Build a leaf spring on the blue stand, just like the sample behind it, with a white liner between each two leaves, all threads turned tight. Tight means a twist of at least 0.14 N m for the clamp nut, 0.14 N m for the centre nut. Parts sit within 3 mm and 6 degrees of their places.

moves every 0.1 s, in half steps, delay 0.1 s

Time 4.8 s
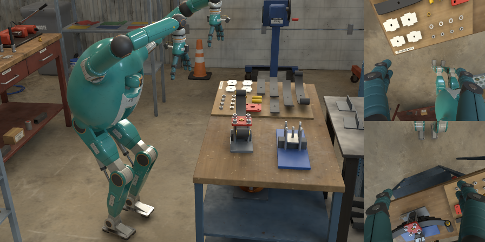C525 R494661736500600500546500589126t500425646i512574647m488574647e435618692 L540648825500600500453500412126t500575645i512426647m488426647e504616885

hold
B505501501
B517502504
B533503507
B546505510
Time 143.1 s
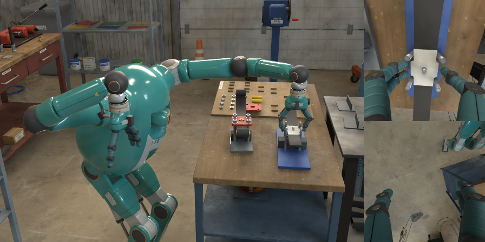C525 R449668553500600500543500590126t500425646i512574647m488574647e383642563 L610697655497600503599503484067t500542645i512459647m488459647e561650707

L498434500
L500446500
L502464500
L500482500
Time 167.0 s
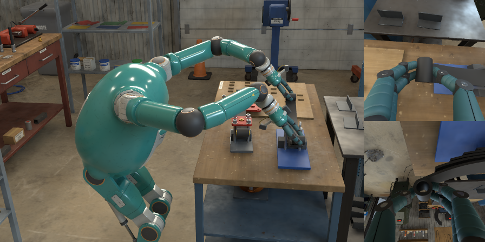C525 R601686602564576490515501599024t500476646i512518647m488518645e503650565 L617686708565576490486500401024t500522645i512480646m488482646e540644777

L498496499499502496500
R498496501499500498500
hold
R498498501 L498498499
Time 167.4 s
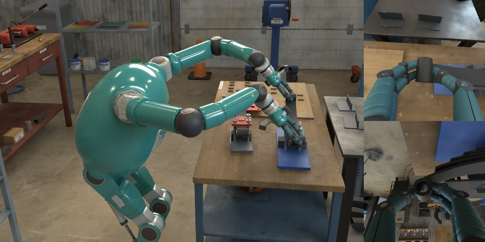C525 R601686602565575489515501599024t500476646i512518647m488518645e503650565 L617686708566574490485500401024t500522645i512480646m488482646e540644778

R498502501 L498502499
R498504501 L498504499
R498502501 L498504499
R498502499
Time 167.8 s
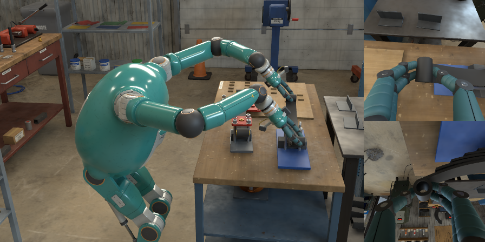C525 R601687602566575489515501599024t500476646i512518647m488518645e503651565 L617687708566574490485500401024t500522645i512480646m488482646e540644778

hold
R498496499 L498496499
hold
hold
hold
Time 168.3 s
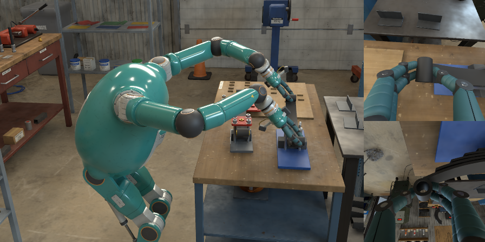C525 R601687602566575489515501599024t500476646i512518647m488518645e503651565 L617687708566574490485500401024t500522645i512480646m488482646e540644778

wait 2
R500500500t500524490i500480492m500484493 L500500500t500478491i500520492m500516494
Rt500511496i500491497m500492497 L498500499t500490497i500509497m500507498
R499500502t500499500i500501500m500501500 Lt500501500i500500501m500499500
Rt500498500i500502500m500502500 Lt500502500i500499500m500498500
R500500500t500498500i500503500m500503500 Lt500503500i500498500m500498500
Rt500497500i500504500m500504500 Lt500503500i500497500m500497500
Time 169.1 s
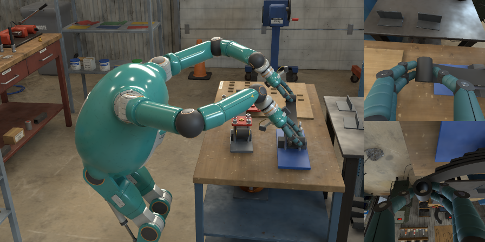C525 R601687602566575489515501599029t500473646i512519647m488520646e503651565 L617687708566574490485500401029t500524645i512477647m488479647e540645778

Rt500495500i500509500m500506501 Lt500505500i500495500m500493500
Rt500497500m500506501 Lt500503500i500495500
Rt500500499 Lt500502500i500497500
Ri500502499
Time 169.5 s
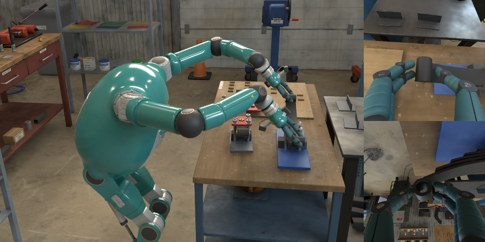C525 R601687602566575489515501599040t500469646i512527647m488526646e503651565 L617687708566574489485499401039t500528645i512473647m488473647e540645778

hold
Rm500501500
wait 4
L501500502
R502500499
hold
hold
